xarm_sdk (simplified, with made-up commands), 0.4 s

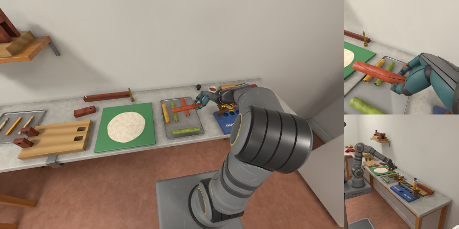R 444 -49 157, 0 57 -82, 100 -1 0, 11, tips 13 22 105, 13 54 106, 6 37 56. Base. Head -10 50. Camera 16 145 630, 63 -11 -77, -17 -99 0
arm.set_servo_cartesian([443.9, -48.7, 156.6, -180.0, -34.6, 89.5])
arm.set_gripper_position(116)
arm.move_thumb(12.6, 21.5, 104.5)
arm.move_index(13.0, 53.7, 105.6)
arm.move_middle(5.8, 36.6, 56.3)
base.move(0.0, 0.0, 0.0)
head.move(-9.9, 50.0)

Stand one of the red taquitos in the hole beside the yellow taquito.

arm.set_servo_cartesian([448.2, -110.8, 184.0, -179.4, -18.9, 82.2])
arm.set_gripper_position(0)
arm.move_thumb(13.1, 27.2, 103.1)
arm.move_index(13.8, 47.9, 104.2)
arm.move_middle(5.7, 36.5, 56.2)
head.move(-9.8, 50.0)
